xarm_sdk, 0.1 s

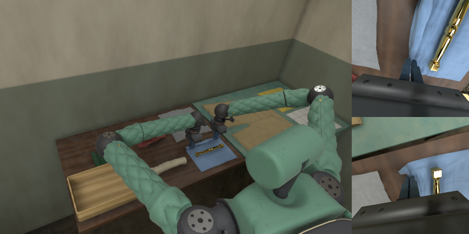R 738 -221 29, 0 1 -100, -99 -15 -1, 2. L 712 -47 26, 0 1 -100, -99 -14 0, 6. Camera -224 486 1073, 72 -32 -62, -35 -93 7
right.set_servo_cartesian([737.7, -220.8, 29.1, -179.7, 0.3, -81.6])
right.set_gripper_position(15)
left.set_servo_cartesian([711.9, -46.6, 26.2, 180.0, 0.3, -81.9])
left.set_gripper_position(44)

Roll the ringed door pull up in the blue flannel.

right.set_servo_cartesian([733.9, -221.3, 32.2, -179.7, 0.3, -81.6])
right.set_gripper_position(0)
left.set_servo_cartesian([708.8, -47.0, 28.9, 180.0, 0.4, -81.8])
left.set_gripper_position(24)
